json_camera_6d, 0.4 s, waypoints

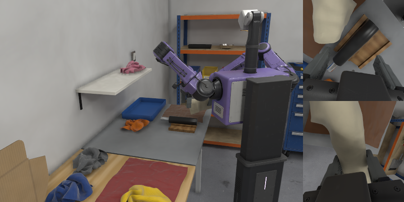R 397 0 1831, -9 67 74, -20 -74 64, 52. L 231 18 1738, 3 95 32, 23 30 -92, 94. Base. Camera 732, -3 -95 -32
{"right": {"position": [0.397, 0.000, 1.831], "rotation": [-0.975, 0.092, -0.203, -0.204, -0.738, 0.643], "gripper": 0.052}, "left": {"position": [0.231, 0.018, 1.738], "rotation": [0.973, -0.096, 0.209, 0.228, 0.305, -0.925], "gripper": 0.094}, "base": [0.000, 0.000, 0.000]}

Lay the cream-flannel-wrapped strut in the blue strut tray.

{"right": {"position": [0.397, -0.003, 1.829], "rotation": [-0.975, 0.096, -0.202, -0.206, -0.738, 0.642], "gripper": 0.043}, "left": {"position": [0.231, 0.018, 1.738], "rotation": [0.973, -0.099, 0.208, 0.229, 0.301, -0.926], "gripper": 0.094}, "base": [0.000, 0.000, -0.007]}
